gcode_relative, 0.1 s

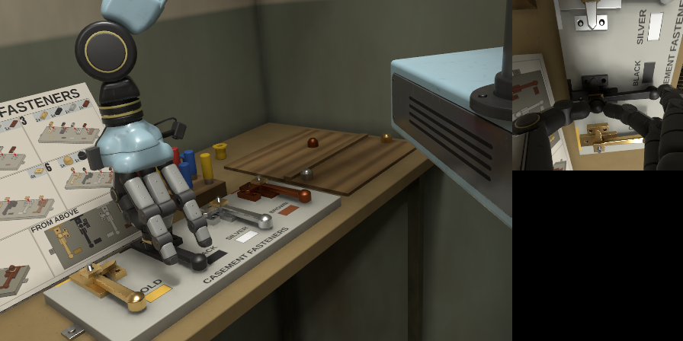R 328 569 59, -5 -4 -100, -77 -63 7, 18, tips 0 -23 158, 30 102 173, 0 18 160, -30 104 172. Base. Camera -372 404 401, 94 -1 -35, -6 -99 -11

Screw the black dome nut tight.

G91 G1 X0.3 Y0.3 Z0.1 A0.0 B0.0 C-10.8 S3.6
M100 (thumb) 0.0 -1.3 1.4
M100 (index) 0.0 1.0 0.0
M100 (middle) 0.0 1.7 1.6
M100 (ring) 0.0 -1.1 0.2
